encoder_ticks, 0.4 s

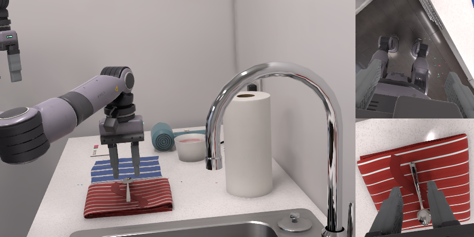R joints 75 94 -66 107 94 -98 -30, 334 -503 85, 1 0 -100, -69 73 -1, 36. L joints 133 -2 -93 75 133 -97 79, 337 -54 281, 0 0 -100, 0 -100 0, 94. Torso joints 368. Camera -432 -1323 465, 74 63 -23, 64 -77 -7
2905,3116,1302,3262,3113,929,1705,36,3565,2029,991,2904,3562,946,2942,94,368

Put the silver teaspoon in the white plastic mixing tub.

2888,3121,1286,3267,3107,963,1703,36,3565,2029,991,2904,3562,946,2942,94,368
